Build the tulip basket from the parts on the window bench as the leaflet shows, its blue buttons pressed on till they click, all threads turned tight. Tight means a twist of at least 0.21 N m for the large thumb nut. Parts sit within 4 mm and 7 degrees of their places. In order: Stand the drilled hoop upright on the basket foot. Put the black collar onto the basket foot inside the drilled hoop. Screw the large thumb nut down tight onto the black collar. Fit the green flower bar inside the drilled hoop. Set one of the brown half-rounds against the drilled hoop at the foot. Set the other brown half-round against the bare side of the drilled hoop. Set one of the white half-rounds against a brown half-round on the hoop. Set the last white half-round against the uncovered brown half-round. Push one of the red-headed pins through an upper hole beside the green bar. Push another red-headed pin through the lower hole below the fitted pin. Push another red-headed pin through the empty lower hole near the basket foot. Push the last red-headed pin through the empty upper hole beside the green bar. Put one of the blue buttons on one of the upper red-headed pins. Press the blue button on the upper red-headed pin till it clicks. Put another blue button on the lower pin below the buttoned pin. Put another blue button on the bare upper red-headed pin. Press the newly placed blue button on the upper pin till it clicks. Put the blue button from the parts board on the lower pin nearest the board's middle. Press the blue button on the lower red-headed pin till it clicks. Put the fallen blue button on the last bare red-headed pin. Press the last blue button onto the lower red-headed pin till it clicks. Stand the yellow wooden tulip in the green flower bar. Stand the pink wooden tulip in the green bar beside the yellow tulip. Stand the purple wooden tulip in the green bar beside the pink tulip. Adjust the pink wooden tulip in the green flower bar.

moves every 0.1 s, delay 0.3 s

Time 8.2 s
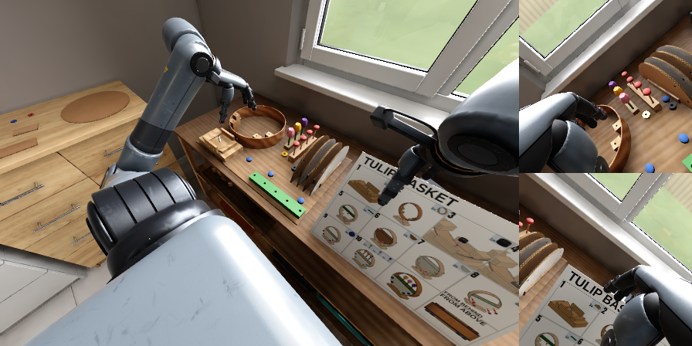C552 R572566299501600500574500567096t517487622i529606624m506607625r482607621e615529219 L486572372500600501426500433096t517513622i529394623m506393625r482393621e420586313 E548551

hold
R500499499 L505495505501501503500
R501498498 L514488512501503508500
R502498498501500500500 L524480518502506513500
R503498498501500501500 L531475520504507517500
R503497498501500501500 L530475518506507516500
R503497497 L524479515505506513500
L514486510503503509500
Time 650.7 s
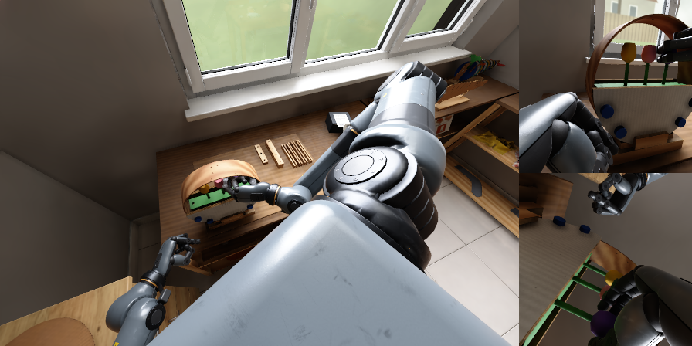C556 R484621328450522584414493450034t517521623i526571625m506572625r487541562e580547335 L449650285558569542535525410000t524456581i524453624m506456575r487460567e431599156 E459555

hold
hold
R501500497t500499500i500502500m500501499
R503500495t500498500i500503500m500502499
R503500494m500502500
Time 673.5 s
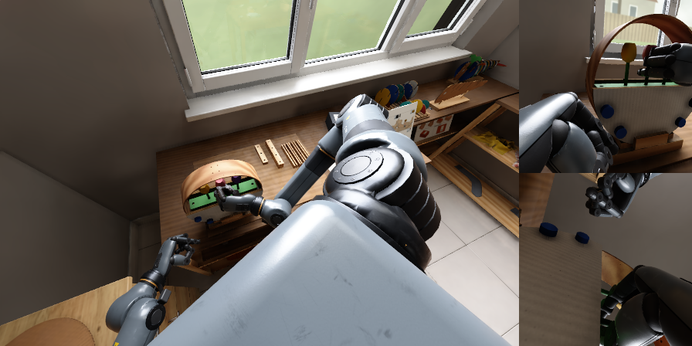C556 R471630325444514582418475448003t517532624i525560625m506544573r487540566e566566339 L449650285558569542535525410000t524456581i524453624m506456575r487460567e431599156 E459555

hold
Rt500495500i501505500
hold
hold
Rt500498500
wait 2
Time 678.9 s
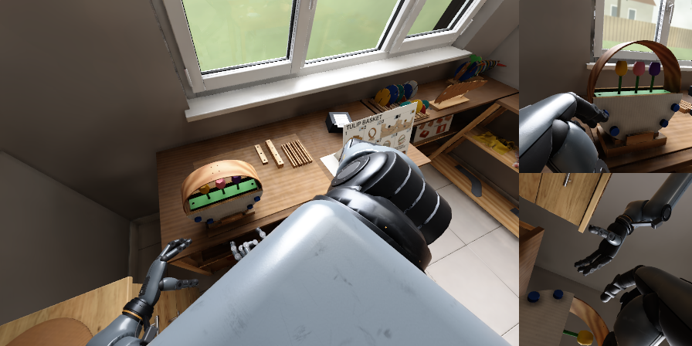C556 R494631282447511584416476451047t517503624i527589625m506544575r487540566e571588325 L451641269558569542534525410096t517513622i529398625m506393624r482393621e430585143 E459555

hold
hold
hold
hold
hold
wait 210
done
